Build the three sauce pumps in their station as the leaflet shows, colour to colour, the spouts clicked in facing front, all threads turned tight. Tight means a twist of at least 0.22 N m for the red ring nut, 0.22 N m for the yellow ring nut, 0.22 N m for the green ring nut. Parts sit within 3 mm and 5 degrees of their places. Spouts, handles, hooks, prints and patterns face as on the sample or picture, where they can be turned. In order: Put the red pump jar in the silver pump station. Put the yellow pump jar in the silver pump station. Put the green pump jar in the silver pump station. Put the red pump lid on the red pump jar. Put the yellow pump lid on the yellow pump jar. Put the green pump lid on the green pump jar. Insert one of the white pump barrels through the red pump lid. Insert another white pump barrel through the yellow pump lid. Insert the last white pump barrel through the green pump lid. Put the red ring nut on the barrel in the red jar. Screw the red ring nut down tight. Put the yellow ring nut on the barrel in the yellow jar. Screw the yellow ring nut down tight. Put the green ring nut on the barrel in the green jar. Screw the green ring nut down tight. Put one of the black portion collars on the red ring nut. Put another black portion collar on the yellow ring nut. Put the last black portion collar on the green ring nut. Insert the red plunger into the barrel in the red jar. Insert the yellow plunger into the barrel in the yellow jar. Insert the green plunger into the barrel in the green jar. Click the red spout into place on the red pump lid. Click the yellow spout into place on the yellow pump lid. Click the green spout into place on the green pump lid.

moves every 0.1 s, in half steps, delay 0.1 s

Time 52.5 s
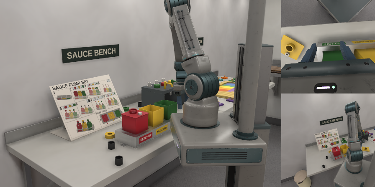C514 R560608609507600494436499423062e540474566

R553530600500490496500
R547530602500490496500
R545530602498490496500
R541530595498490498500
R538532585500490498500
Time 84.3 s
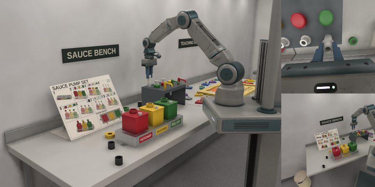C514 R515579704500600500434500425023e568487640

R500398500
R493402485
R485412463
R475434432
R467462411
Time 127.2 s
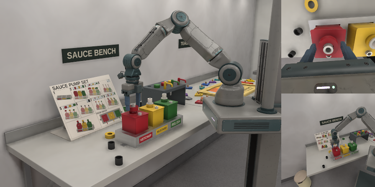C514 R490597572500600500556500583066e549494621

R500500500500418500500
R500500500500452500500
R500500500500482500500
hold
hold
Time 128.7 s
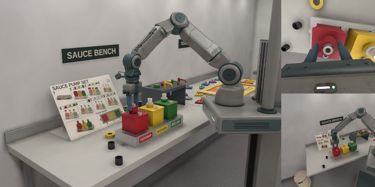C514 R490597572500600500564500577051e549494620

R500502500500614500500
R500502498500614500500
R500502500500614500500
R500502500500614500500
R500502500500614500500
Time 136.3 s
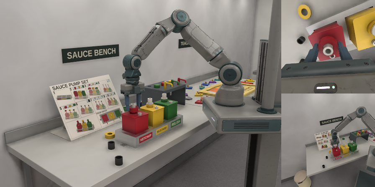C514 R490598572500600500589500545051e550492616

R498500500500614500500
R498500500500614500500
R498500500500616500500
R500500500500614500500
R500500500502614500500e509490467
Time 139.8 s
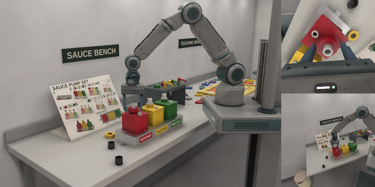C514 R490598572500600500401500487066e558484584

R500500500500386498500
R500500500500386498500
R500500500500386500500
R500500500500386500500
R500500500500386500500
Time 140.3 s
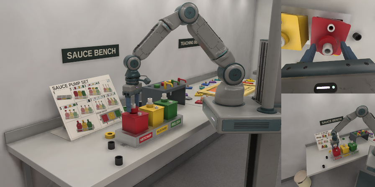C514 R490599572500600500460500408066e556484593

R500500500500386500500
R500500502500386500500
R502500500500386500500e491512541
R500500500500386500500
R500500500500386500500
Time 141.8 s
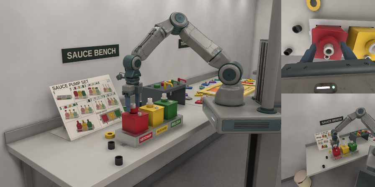C514 R490598572500600500538500592066e548497624

R500500500500434500500
R502500498500468500500
R500500498
hold
hold
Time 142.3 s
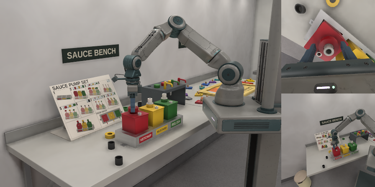C514 R490598572500600500500500600066e547499627

R500500500500500500480
hold
hold
R500500500500500500491
R500500500500516500500
R500500500500544500500
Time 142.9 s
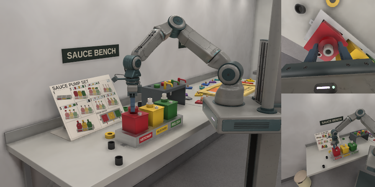C514 R490598572500600500500500600051e547499627

R500500500500572500500
R500500500500592500500e508480475
R500500500500602500500
R500500500500604500500
R500500500500604500500
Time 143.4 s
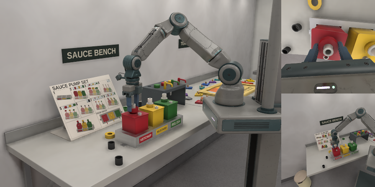C514 R490598572500600500567500574051e549493619

R500500500500606500500
R500500500500606500500
R500500498500606500500
R500500498500604500500
R500500500500604500500
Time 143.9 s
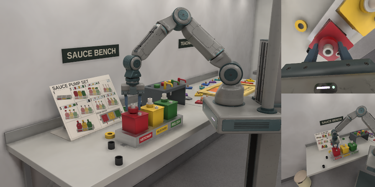C514 R490599572500600499600500499051e551489612

R500500500500604500500e506490470
R500500500500606500500
R498500500500606500500
R498500500500606500500
R500500500500604500500
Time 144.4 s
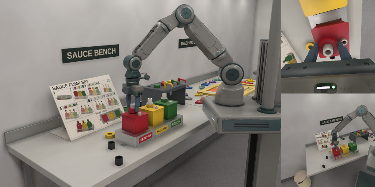C514 R490599572500600500550500413051e554486601

R500500500500604500500
R500500500500606500500
R500500500500606500500
R500500500500598500500
R500500500500586500500
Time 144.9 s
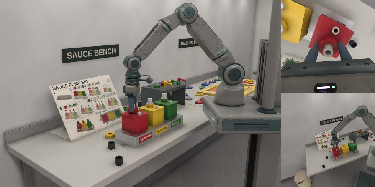C514 R490599572500600500468500405051e555484594

R500500502500570500500
R500500502500552500500
R498500500500534500500
hold
hold
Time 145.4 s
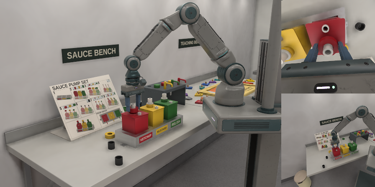C514 R490599572501600500422501437051e556484588

hold
R500500500500514502500
R500500500500524502500
R500500500500520500500
hold
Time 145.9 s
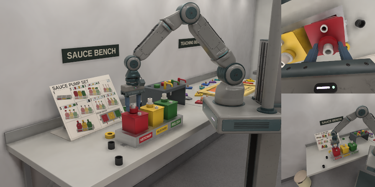C514 R490599572500600500418500443051e557484588

hold
R500500500500514500500e500500504
R500500500500522500500
R500500500500518500500
hold
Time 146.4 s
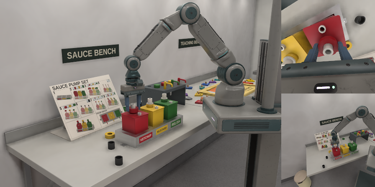C514 R490599572500600500411500453050e557484588

R500500498500502500504
hold
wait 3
R500500498498514500500
R500500498498522500500
R498500498500520502500
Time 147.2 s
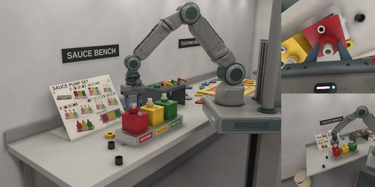C514 R490599572501600500409500459050e557484587

R498500500
R498500502
hold
R498500502500502500500
R498500502500492500500
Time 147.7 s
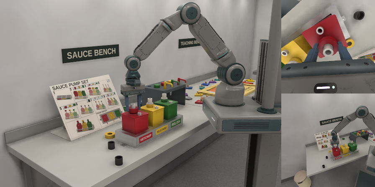C514 R490599572500600500407500463050e557484587

R498498502500480500500
R500498502500482500500
R500498500500490500522
hold
hold
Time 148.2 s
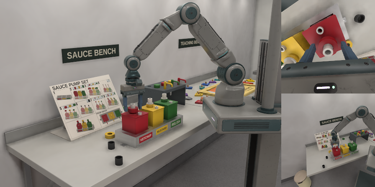C514 R490599572500600500412500453072e557484588

hold
R502498500
R502488500
R500476500
R500458500
R496448502
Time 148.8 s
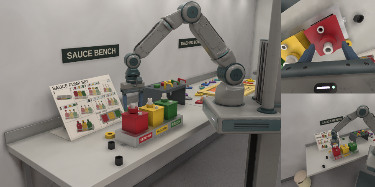C514 R490594572500600500412500453072e559482588

R469446512
R438460523500498500500
R418502530
R416546528
R424580518
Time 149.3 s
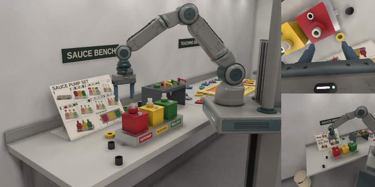C514 R477588577500600500412500452072e555485590

R433594511
R445602506
R452604502
R464600501
R474588500
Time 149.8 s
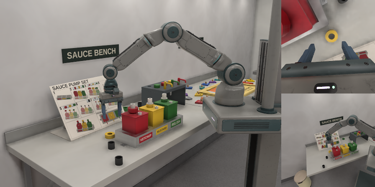C514 R462613579501600500412501452072e537505589

R486568501
R492548499
R498526500
hold
hold
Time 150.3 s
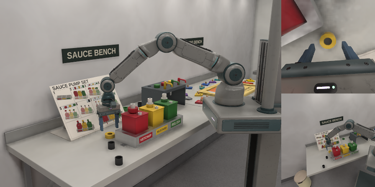C514 R459627579500600500412500452072e531517589

hold
R500520500
R500540500
R500548500
R500538500
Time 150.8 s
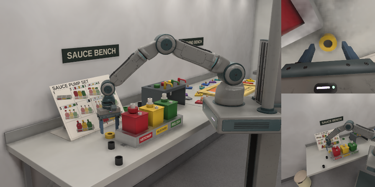C514 R459632579500600500412500452072e530519588

R500522500
hold
R500500500
R500498500500498500474
hold
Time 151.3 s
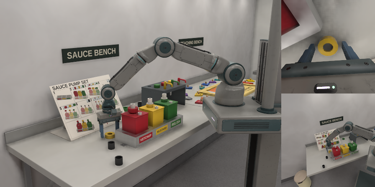C514 R459636579500600500412500452072e528523588

R500500500
R502500500500500500493
R502496500
R502478502
R502454504500500500504
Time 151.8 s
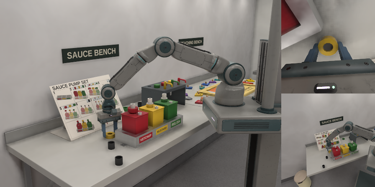C514 R459634579500600500413500451050e529521588

R509424511500496500500e523446518
R519406517500492500500
R532400532500486500500
R543406541500482500500
R555414548500478500500
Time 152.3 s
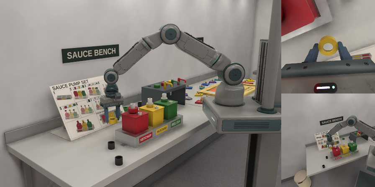C514 R464614584499600500416500445050e535508592

R564422551500476498500
R575428546500474498500
R582432536500474498500
R589434523500476498500
R593438513500478498500
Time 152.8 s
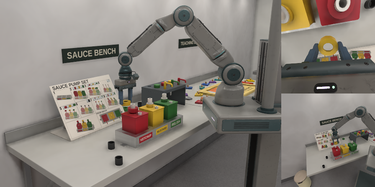C514 R482595595499600500430499428050e553487601

R598442507500478498500
R598450501500480498500
R592468501500482500500
R580490500500484500500
R554514500500488498500
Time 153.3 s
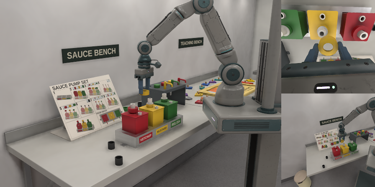C514 R508583597499600500446499416050e579470601

R526528500
R508524501500498498500
hold
hold
hold
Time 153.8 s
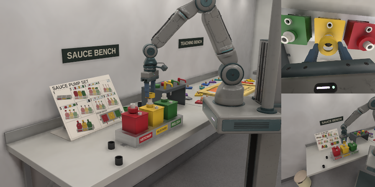C514 R512587597500600500448500415050e579470602

R498510500
R498518498
R500524498
R500524500
R500522500
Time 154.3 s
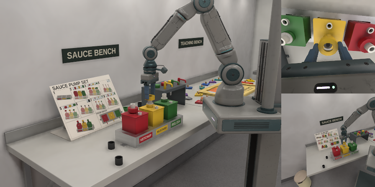C514 R512591596500600500448500415050e576471602

R498516500
R500514500
R500514500
R500516500
R500514500
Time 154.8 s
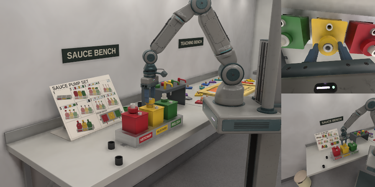C514 R512595596500600500448500415050e573473602

R502508500
hold
hold
R500502502498530500500
R498502502498564500500
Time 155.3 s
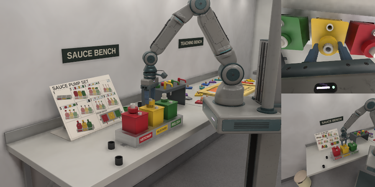C514 R512596596500600500442500418050e572473602

R498502502500592500500
R498502502500606500500
R500502502500612500500
R500502502500614500500e499502480
R502502500500614500500
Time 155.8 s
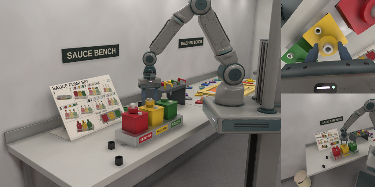C514 R511597597500600500400500496050e572473596

R502502500500614500500
R502502498500612500500
R500502498500612500500
R500502500500614500500
R500502500500612500500
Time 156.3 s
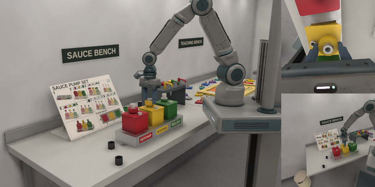C514 R512597597500600500436500577050e572474590

R500502500500600500500
R500502498500582500516
R500500498500548500500
R500500500500518500500
hold
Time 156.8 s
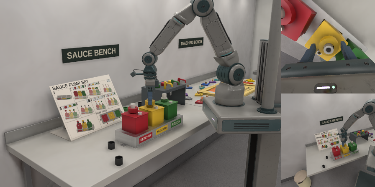C514 R512597597500600500499500600066e572474584

R500500502500494500500
R500500500500468500500
R498500500500436500500
R500500500500410500500
R500500500500394500500
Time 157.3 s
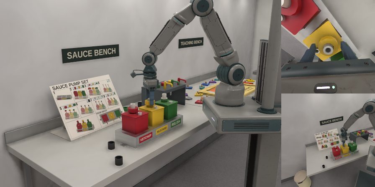C514 R511597597500600500461500592066e572474587

R500498500500388500500
R500498500500386500500
R500500500500386500500
R500500500500386500500
R500500500500386500500
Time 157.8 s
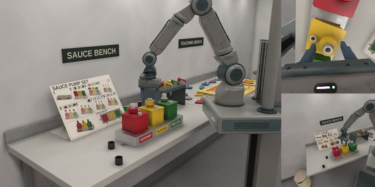C514 R512597597500600500403500525066e572473592

R500500500500386500500
R500500500500386500500
R500500500500388500500
R500500500500388500500
R500500500500386500500
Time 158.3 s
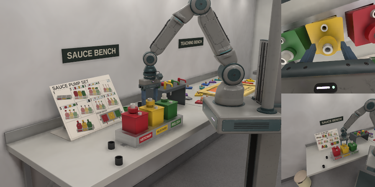C514 R511597597500600500427500431066e572473599

R500500500500386500500
R500500500500386500500
R500500500500386500500e497504536
R500500500500386500500
R500500500500386500500
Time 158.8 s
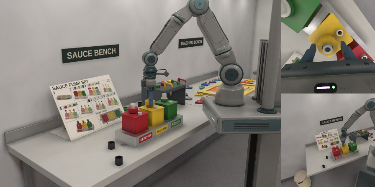C514 R511597596500600500521500402066e572474606

R500500500500386500500
R500500500500386500500
R500500500500386500500
R500500500500386500500
R500500500502388500500
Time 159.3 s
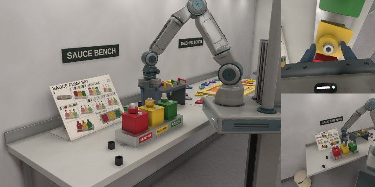C514 R511597596500600499597500477066e571476616

R500500500502388500500
R500500500500386500500e497514544
R500500500500386500500
R502500502500386500500
R502500498500386500500
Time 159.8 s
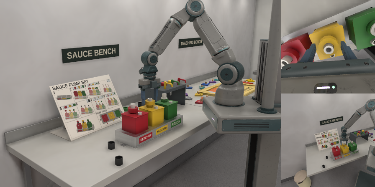C514 R511597597500600500578500563066e571478624

R500500500500388500500
R500500500500400500500
R500500500500418498500
R500500500500452500500
R498502500500482500500
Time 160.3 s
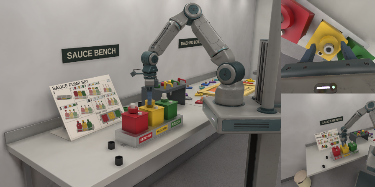C514 R512596596500600500502500600066e570483635

R500500500
hold
R500500500500502500480
hold
hold
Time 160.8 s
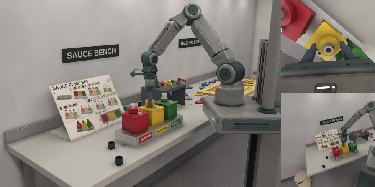C514 R511597597500600500500500600050e569484635

R500500500500500500493
R500500500500504500500
R500500500500530500500
R500500500500562500500
R500500500500590500500
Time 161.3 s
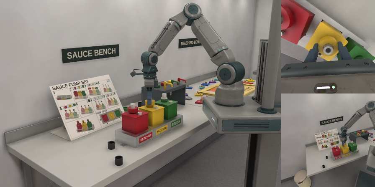C514 R511597597500600500514500599050e569483635

R500500500500606500500
R500500500500614500500
R500500500500614500500
R500500498500614500500
R500500498500614500500
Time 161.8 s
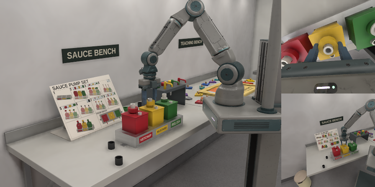C514 R511597597500600500593500536050e571477622

R500500500500614500500
R500500500500614500500
R500500500500614500504e502494470
R500500500500614500500
R500500500500614500500
